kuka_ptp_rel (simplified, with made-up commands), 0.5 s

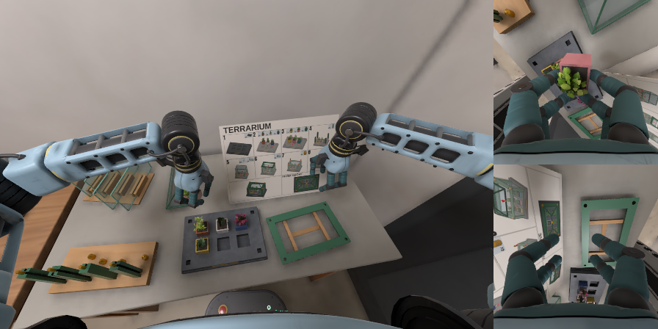R joints 89 63 -96 112 -93 84 38, 442 -259 171, 1 0 -100, -98 -19 -1, 45, tips 19 -31 131, 19 30 131, -19 31 131, -19 -31 131. L joints 80 42 -83 118 -96 98 53, 389 124 191, -3 6 -100, 92 -39 -5, 34, tips 19 25 131, 19 -25 131, -19 -13 128, -19 13 128. Torso joints 762. Base. Head -3 51. Camera 130 -4 637, 63 -3 -77, -5 -100 0

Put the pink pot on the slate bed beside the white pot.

R: PTP_REL {A1 0.15, A2 0.03, A3 0.10, A4 0.03, A5 0.15, A6 0.20, A7 -0.01}
R: GRIP(45.1)
L: PTP_REL {A1 5.31, A2 -7.29, A3 -1.88, A4 4.21, A5 8.12, A6 3.10, A7 -16.55}
L: GRIP(18.2)
L: SET_thumb({thumb_x 0.0, thumb_y -6.4, thumb_z -2.0})
L: SET_index({index_x 0.0, index_y 6.1, index_z -1.6})
L: SET_middle({middle_x 0.0, middle_y 7.2, middle_z -2.0})
L: SET_ring({ring_x 0.0, ring_y -7.2, ring_z -2.0})
SET_torso({t1 -1.6})
